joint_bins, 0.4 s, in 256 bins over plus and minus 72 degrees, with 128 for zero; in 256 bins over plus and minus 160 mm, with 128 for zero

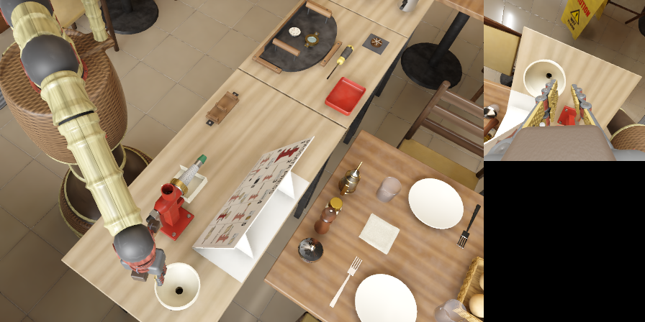R joints 10 35 35 51 1 59 39, 754 -120 172, 0 2 -100, -76 -65 -1, 30. Torso joints 321. Base. Camera 1095 -171 1328, -35 35 -87, 63 77 5

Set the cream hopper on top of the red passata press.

128 128 129 128 127 127 130 57 128 128 128 128
